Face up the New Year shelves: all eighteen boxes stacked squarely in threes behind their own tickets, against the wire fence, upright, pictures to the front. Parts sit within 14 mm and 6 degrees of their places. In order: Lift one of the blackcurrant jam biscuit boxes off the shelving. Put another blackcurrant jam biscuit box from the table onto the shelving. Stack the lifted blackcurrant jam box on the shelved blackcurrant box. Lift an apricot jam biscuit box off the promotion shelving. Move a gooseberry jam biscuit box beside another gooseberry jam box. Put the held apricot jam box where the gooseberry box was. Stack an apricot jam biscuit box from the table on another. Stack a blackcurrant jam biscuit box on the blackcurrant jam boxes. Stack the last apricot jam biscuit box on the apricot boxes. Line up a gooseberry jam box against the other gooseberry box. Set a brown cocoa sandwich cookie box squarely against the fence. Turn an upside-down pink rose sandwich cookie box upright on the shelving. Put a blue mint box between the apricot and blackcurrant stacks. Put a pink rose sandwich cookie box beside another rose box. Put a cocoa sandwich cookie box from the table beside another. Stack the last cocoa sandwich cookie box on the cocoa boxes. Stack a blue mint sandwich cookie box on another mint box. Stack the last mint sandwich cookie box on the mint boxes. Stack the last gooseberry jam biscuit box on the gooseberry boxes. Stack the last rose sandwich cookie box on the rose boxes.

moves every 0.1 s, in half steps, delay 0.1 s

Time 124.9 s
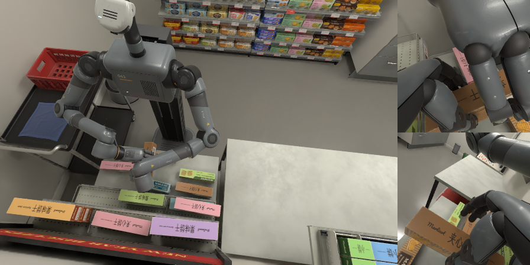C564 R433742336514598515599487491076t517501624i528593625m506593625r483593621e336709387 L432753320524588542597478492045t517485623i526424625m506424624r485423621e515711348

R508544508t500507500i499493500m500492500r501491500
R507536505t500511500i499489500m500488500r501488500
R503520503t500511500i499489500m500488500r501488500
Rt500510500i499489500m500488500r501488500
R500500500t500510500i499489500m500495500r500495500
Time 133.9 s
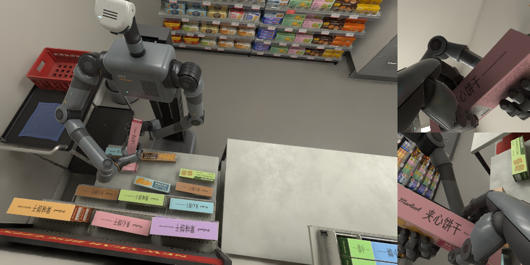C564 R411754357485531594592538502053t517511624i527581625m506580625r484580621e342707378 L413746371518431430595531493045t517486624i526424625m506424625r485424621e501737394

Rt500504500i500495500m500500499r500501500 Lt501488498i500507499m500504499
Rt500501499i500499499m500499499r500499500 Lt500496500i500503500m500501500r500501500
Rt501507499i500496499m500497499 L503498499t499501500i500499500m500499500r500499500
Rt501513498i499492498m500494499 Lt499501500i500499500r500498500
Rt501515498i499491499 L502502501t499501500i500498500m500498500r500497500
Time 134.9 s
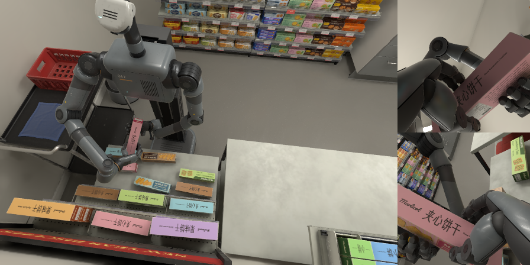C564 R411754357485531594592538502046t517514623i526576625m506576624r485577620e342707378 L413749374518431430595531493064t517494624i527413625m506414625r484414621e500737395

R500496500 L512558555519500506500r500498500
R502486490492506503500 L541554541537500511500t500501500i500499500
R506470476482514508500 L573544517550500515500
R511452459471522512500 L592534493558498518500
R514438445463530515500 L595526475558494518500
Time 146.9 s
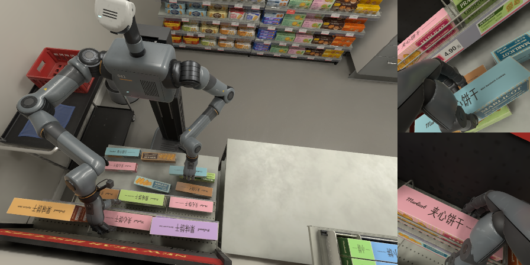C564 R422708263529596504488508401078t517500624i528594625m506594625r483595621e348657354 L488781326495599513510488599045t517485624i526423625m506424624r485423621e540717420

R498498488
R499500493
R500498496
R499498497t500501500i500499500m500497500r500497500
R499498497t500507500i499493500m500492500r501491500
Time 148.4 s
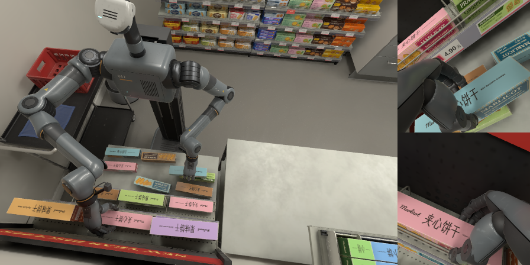C564 R421705260530596501489505401048t517513623i526577625m506577625r485579621e350657353 L488781326495599513510488599045t517485624i526423625m506424624r485423621e541718420

R499422523481496483500t501516498i499489498m500493498
R499432560486488472500m500493499r500498500
R499460597491480464500r500498499
R493500616495478465500t499516498r500497499
R486536616496482472500e423530585
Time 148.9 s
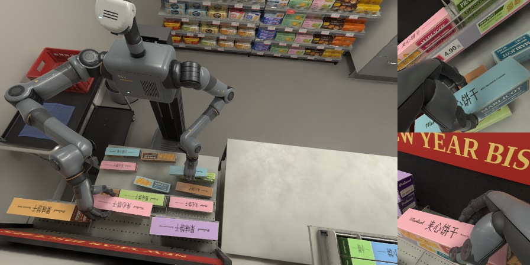C564 R422690274551586493498493400046t517513623i526575625m506576625r485576621e334655364 L488781326494599513510488599045t517485624i526423625m506424624r485423621e541718420

R485570604498486480500
R484590591500488485500
R482602579500492489500
R481606572
R481610570502500501500
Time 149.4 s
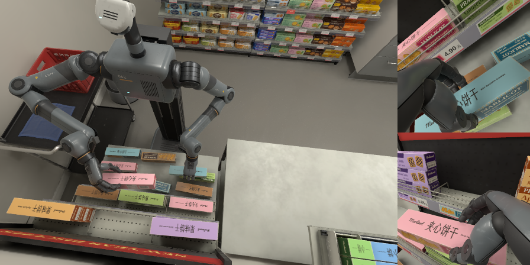C564 R418710300564577497506491401046t516513623i526575624m506576625r485576621e319667385 L488781326494599513510488599045t517485624i526423625m506424624r485423621e541718420

R485608567502502505500
R486612564502504510500
R486614559504506512500t502516498i499491499r500499500e501562548
R486614559503508514500e509562547 Lt502484498i500507499r499501500
R487614557502510516500e513564547 L496496498
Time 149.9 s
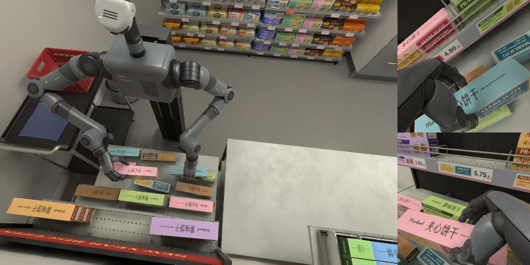C564 R414740317558582496503493400046t516513623i526575625m506576625r485576621e316685400 L488780326495599513510488599045t517485624i526423625m506424624r485423621e541718420

R487614557503512519500e518566544 L489484489497500501500
R488614556504512521500e523564544 L477466477496502505500
R488612554504512521500e528562542 L462442460493504506500
R490606550505512519500e530556536 L449422446491506507500
R493582538502510516500e525544528 L440410440490506509500
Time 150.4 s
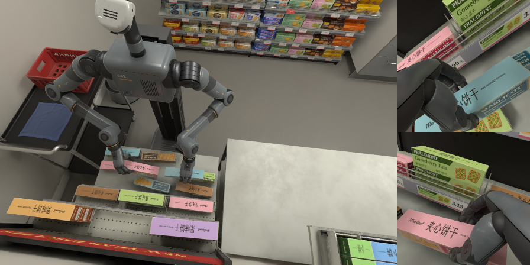C564 R410770332541591493493495400046t516513623i526575625m506576625r485576621e322702412 L482771319492599509512492599045t517485624i526423625m506424624r485423621e540719415

R496554526502506512500e518528518 L438408441490506509500
R496526514e510512508 L439404444490506509500
Re502502501 L439404449491504507500
R498500499500502500500 L440400451489504506500
L439400453490502504500
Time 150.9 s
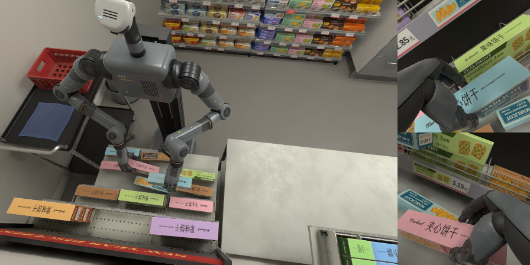C564 R409781337535593492489496401046t516513623i526575625m506576625r485576621e326709417 L465746304485599501517502599045t517485624i526423625m506424624r485423621e535724396

R500498500 L441398454492502503500
L441400454492500503500
L440398451493500501500
L439400453494498500500
L438400450494498498500
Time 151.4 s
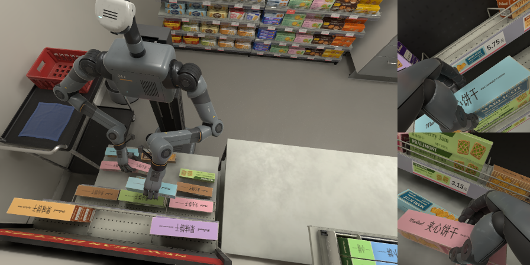C564 R409781337535594492488496401046t516513623i526575625m506576625r485576621e326709417 L449719291483598494518509598045t517485624i526423625m506424624r485423621e523724370

Rt503516498m500493498 L441402445497496497500t500485498i500507499r499501500e437444396
L442406437498496495500i500507499r499501500
L444416427498496495500i500507499r499501500
L454438413499496493500i500507499r499501500
L466464406499496491500i500507499r499501500
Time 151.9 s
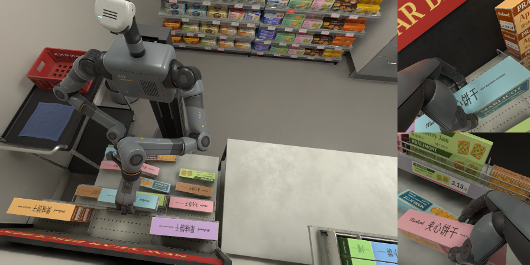C564 R409781337535593492488496401046t518513624i526575625m506576625r485576621e326709417 L433695274488599492515510598045t517485624i526423625m506424624r485423621e505708343

L477486419499498493500i501506499r499501500
L490498442i501506499r499501500
L499502471498500499500i501507499r499501500
Li501507499r499501500
L502500501i501507499r499501500
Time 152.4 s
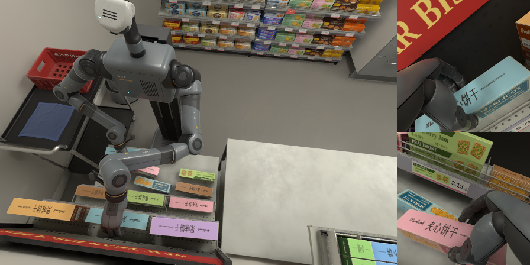C564 R409781336535593492488496401046t518513624i526575625m506576625r485576621e326709417 L428693258493599492515509599045t517485624i526423625m506423624r485423621e495697334

Rt500517498 Lt501484498i501507499r499501500
L500504500i501506499r499501500
L500518500501500503500i501506499r499501500
L497532501503500503500i501507499r499501500
L499538497510502502500i501507499r499501500
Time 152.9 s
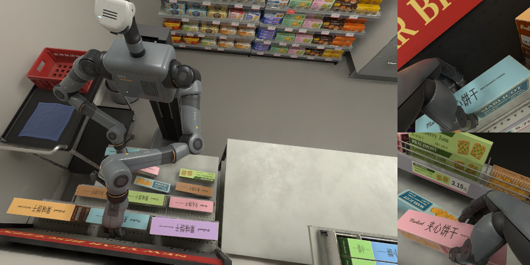C564 R409781337535593492488496401046t517513624i526575625m506576625r485576621e326709417 L428696258492599492514509599045t517485624i526423625m506423624r485423621e496698335

L499536493519502501500i501507500r499501500
L498534488524500499500i501507500r499501500
R503498499 L498532488525500497500i501507499r499501500
R519490497501498498500 L499524493519500497500i501507499r499501500
R539480495500496494500 L501518498512500498500t501489499i500505499m500506498r499501500
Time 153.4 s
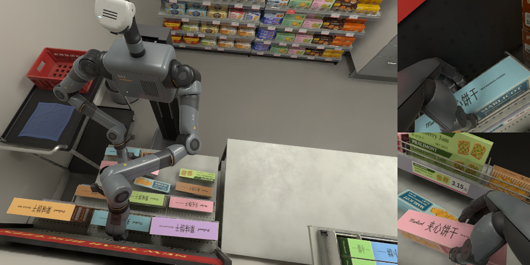C564 R409780336535593492488496401046t517513624i526575625m506576625r485576621e326709416 L428705257492599511515490598045t517485624i526423625m506423624r485423621e492697334

R566468488502496490500e519518465 L502508501506500500500t500496500i500502500m500502500
R587458478503496488500e529524447 L503500503t500501500i500499500m500499500r500499500
R600452468504496486500e541530437 Li500498501m500498501r500498500
R600452462504496486500e550530437 L501498503498500499500t500501500i500498500m500498500r500497500
R600454457501496487500e557528435 L502486505489500500500t500501500i500497500m500497500r500497500
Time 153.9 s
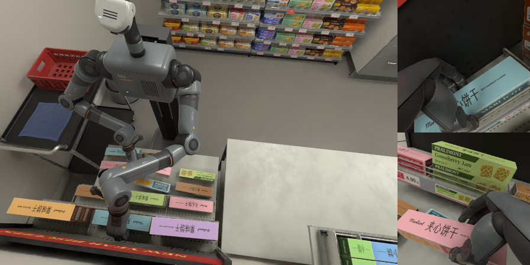C564 R430771331544590496492499400046t517513624i526575625m506576625r485576621e333715406 L428707257492599515515487598050t517488624i526421625m506422625r485422621e491696333

R601452455501498487500e563524433 L502474512478500502500t500505500i501494500m500494500r499494500
R599452455501498487500e567520433 L503460525468500504500t500508500i501491500m500491500r499491500
R599450450499498487500e570514436 L510452543465500505500t500506500m500493500
R598452448499498487500e575508440 L535456562473500502500
R596452447499500487500e577502441 L561466571485498500500i500499500r500499500
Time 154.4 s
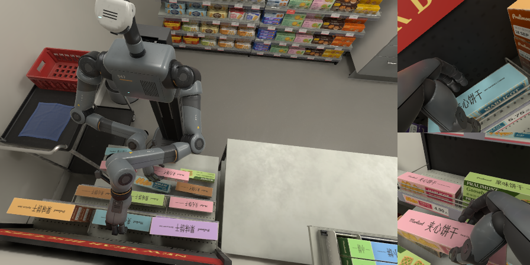C564 R457758318554584498495501400046t517513624i526575625m506576625r485576621e350721388 L430697263490599491515511598066t517495624i527412625m506413625r484412621e497702337

R593452443499500487500 L583474571494498500500e568528535
R589454437499500487500 L597480564498498499500e573524539
R581454425499500487500 L607486555t500499500
R570458416500500489500 L611490546501500498500
R546464406499500491500t503517498r500500501 L614488534
